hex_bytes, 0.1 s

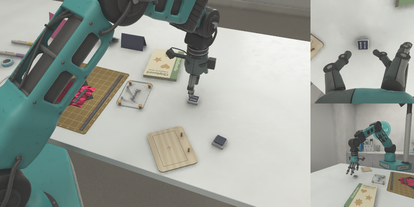R 106 561 646, 0 100 0, 35 0 94, 47, tips 0 -32 121, 19 82 112, 0 30 123, -19 82 112. Camera 623, -2 70 72, 100 3 0

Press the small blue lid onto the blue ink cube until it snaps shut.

7F88008318018008108C6800800800800800800800800800800800800
